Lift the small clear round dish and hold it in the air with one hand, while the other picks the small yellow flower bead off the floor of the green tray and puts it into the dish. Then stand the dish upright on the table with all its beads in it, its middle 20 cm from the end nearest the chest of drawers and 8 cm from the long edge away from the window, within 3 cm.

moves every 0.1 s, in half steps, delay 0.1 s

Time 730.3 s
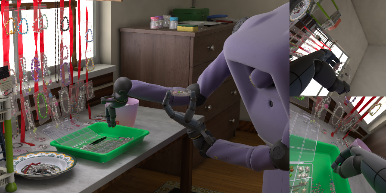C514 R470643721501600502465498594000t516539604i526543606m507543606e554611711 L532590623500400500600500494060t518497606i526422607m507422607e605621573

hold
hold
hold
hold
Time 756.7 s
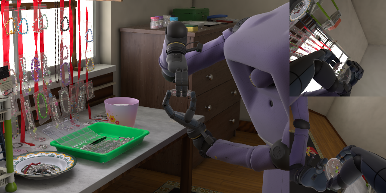C514 R531585622500600498494498400060t517502606i526578607m507578607e532585707 L532590623500400500600500494060t517497606i526422607m507422607e605620573

hold
hold
hold
hold
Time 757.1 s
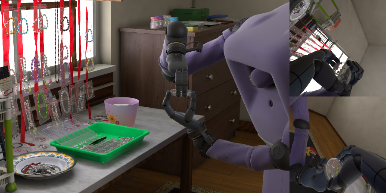C514 R531585622500600498494498400060t517502606i526578607m507578607e532585707 L532590623500400500600500494060t517497606i526422607m507422607e605620573

hold
hold
hold
hold
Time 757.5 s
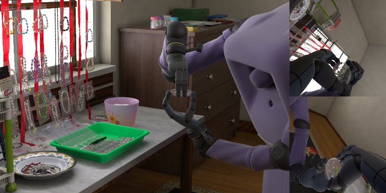C514 R531585622500600498494498400060t517502606i526578607m507578607e532585707 L532590623500400500600500494060t517497606i526422607m507422607e605620573

hold
hold
hold
hold
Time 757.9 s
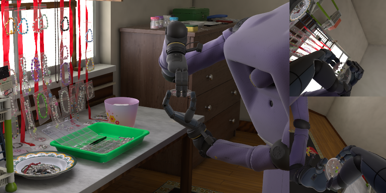C514 R531585622500600498494498400060t517502606i526578607m507578607e532585707 L532590623500400500600500494060t517497606i526422607m507422607e605620573

hold
hold
hold
hold
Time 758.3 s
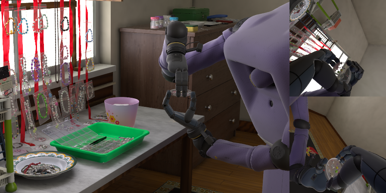C514 R531585622500600498494498400060t517502606i526578607m507578607e532585707 L532590623500400500600500494060t517497606i526422607m507422607e605620573

hold
hold
hold
hold
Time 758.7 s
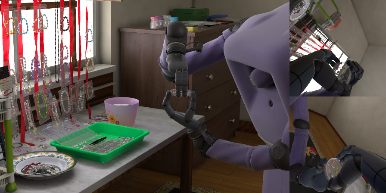C514 R531585622500600498494498400060t517502606i526578607m507578607e532585707 L532590623500400500600500494060t517497606i526422607m507422607e605620573

hold
hold
hold
Rt501510500i500493500
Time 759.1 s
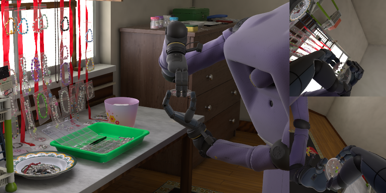C514 R531585622500600498494498400060t517502606i526578607m507578607e532585707 L532590623500400500600500494060t517497606i526422607m507422607e605620573

hold
hold
hold
hold
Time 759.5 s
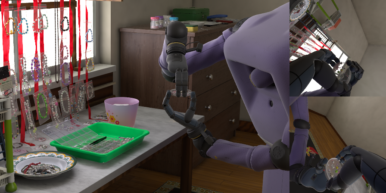C514 R531585622500600498494498400060t517502606i526578607m507578607e532585707 L532590623500400500600500494060t517497606i526422607m507422607e605620573

hold
hold
hold
hold
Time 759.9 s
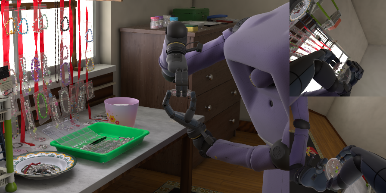C514 R531585622500600498494498400060t517502606i526578607m507578607e532585707 L532590623500400500600500494060t517497606i526422607m507422607e605620573

hold
hold
hold
hold
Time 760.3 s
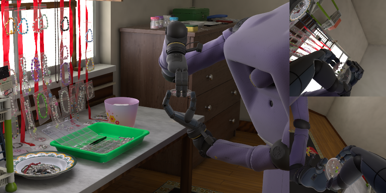C514 R531585622500600498494498400060t517502606i526578607m507578607e532585707 L532590623500400500600500494060t517497606i526422607m507422607e605620573

hold
hold
hold
hold
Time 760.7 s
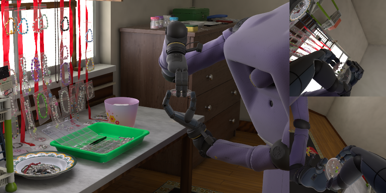C514 R531585622500600498494498400060t517502606i526578607m507578607e532585707 L532590623500400500600500494060t517497606i526422607m507422607e605620573

hold
hold
hold
hold
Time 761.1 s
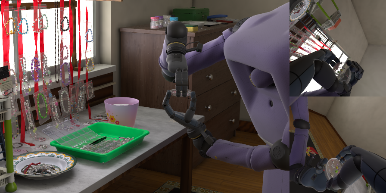C514 R531585622500600498494498400060t517502606i526578607m507578607e532585707 L532590623500400500600500494060t517497606i526422607m507422607e605620573

hold
hold
hold
hold
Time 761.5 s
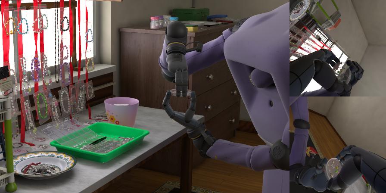C514 R531585622500600498494498400060t517502606i526578607m507578607e532585707 L532590623500400500600500494060t517497606i526422607m507422607e605620573

hold
hold
hold
hold
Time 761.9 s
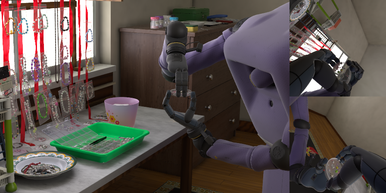C514 R531585622500600498494498400060t517502606i526578607m507578607e532585707 L532590623500400500600500494060t517497606i526422607m507422607e605620573

hold
hold
hold
hold
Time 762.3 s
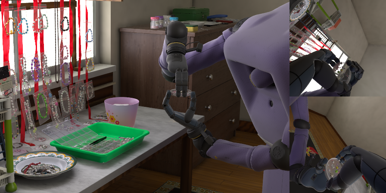C514 R531585622500600498494498400060t517502606i526578607m507578607e532585707 L532590623500400500600500494060t517497606i526422607m507422607e605620573

hold
hold
hold
hold
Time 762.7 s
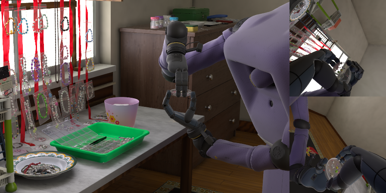C514 R531585622500600498494498400060t517502606i526578607m507578607e532585707 L532590623500400500600500494060t517497606i526422607m507422607e605620573

hold
hold
hold
hold
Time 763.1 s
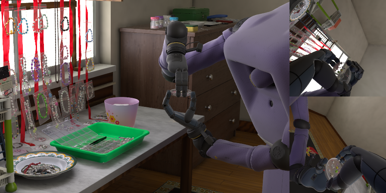C514 R531585622500600498494498400060t517502606i526578607m507578607e532585707 L532590623500400500600500494060t517497606i526422607m507422607e605620573

hold
hold
hold
hold
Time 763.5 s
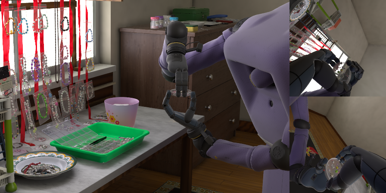C514 R531585622500600498494498400060t517502606i526578607m507578607e532585707 L532590623500400500600500494060t517497606i526422607m507422607e605620573

hold
hold
hold
hold
